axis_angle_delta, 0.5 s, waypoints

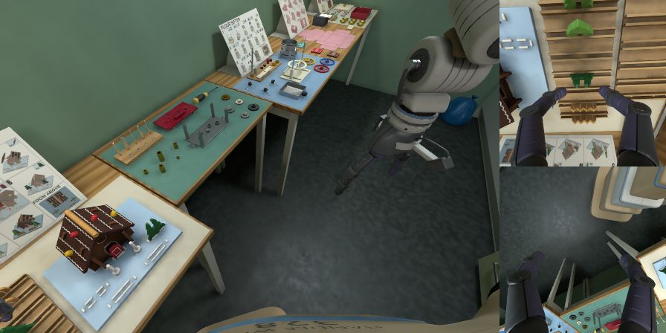R 295 -329 312, 0 0 -100, -11 99 0, 123, tips 0 -70 146, 0 70 147. L 263 496 106, 0 0 -100, -69 72 0, 50, tips 0 34 146, 0 -33 146. Base. Camera 89 -18 673, 63 -17 -76, -26 -97 0

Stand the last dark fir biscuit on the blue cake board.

right position: 0.0 -0.1 0.0; gripper: 12.3; thumb: 0.0 0.0 0.0
left position: 0.0 0.0 -0.4; rotation: 0.75 -0.60 0.29 0.3; gripper: 5.1; thumb: 0.0 0.0 0.0; index: 0.0 -0.1 0.0
base: 0.0 0.0 0.0
